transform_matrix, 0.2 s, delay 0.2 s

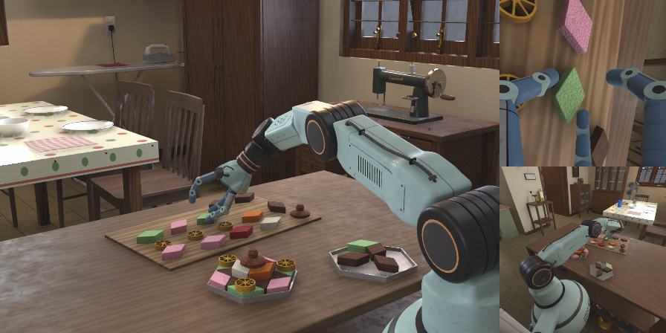R -311 -741 44, 38 -56 -74, -52 -79 33, 62, tips 0 -39 146, 33 19 146, -34 20 146. Base. Camera 846 243 551, -78 -57 -25, -59 81 -1
matrix: 0.767 -0.521 0.376 -0.311 -0.262 -0.788 -0.558 -0.741 0.586 0.330 -0.740 0.044; gripper: 0.062; thumb: 0.000 -0.039 0.146; index: 0.033 0.019 0.146; middle: -0.034 0.020 0.146
base: 0.000 0.000 0.000

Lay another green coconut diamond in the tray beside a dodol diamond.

matrix: 0.766 -0.522 0.375 -0.311 -0.262 -0.787 -0.559 -0.741 0.587 0.330 -0.740 0.038; gripper: 0.061; thumb: 0.000 -0.036 0.147; index: 0.031 0.018 0.146; middle: -0.032 0.018 0.146
